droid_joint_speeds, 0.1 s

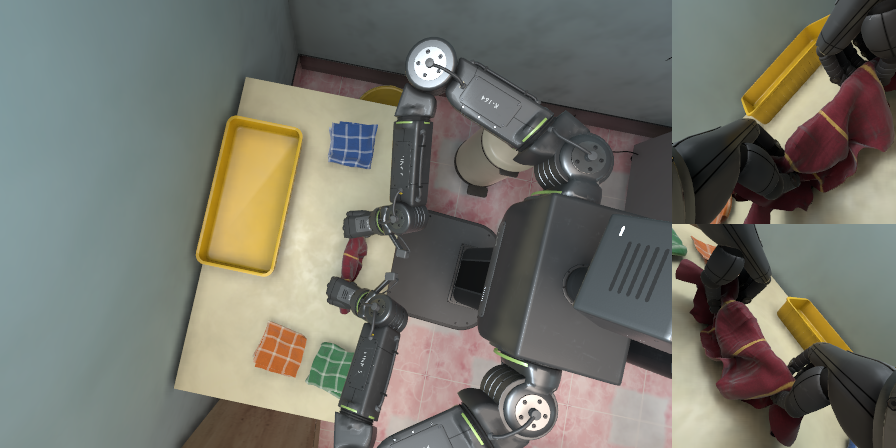R joints 86 29 -113 129 31 -73 95, 405 -11 47, 3 0 -100, 93 36 3, 0, tips 15 34 103, 17 47 104, 3 39 105, -11 38 102, -23 40 92. L joints 91 47 -121 138 26 -75 103, 404 126 47, 4 0 -100, -99 9 -4, 1, tips 13 -24 104, 17 -39 104, 4 -36 104, -11 -38 102, -23 -40 92. Torso joints 662. Base. Camera 435 54 995, 2 -7 -100, -96 -27 0

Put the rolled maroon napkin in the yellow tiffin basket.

[0.10, 0.07, 0.06, 0.03, -0.01, 0.02, -0.06, 1.00, 0.000, 0.000, 0.000, 0.000, 0.000, 0.000, 0.000, 0.000, 0.000, 0.000, 0.000, 0.000, 0.000, 0.000, 0.000, 0.09, 0.02, 0.08, 0.02, 0.02, -0.03, -0.04, 1.00, 0.000, 0.000, 0.000, 0.000, 0.000, 0.000, 0.000, 0.000, 0.000, 0.000, 0.000, 0.000, 0.000, 0.000, 0.000, 0.000, 0.000, 0.000, 0.00]
